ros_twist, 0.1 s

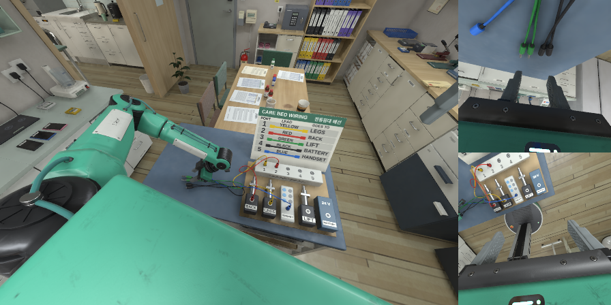R 438 -246 588, 0 0 -100, 0 -100 0, 110. L 390 339 90, -27 66 -70, -92 -38 0, 44. Base. Head 24 52. Camera 124 31 745, 56 25 -79, 41 -91 0

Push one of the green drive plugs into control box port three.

right_twist: {linear: {x: 0.000, y: 0.000, z: 0.000}, angular: {x: 0.00, y: 0.00, z: 0.00}}
right_gripper: {position: 0.110}
left_twist: {linear: {x: -0.006, y: 0.000, z: -0.023}, angular: {x: 0.02, y: 0.02, z: 0.02}}
left_gripper: {position: 0.044}
cmd_vel: {linear: {x: 0.000, y: 0.000}, angular: {z: 0.00}}
head: {pan: 0.00, tilt: 0.00}
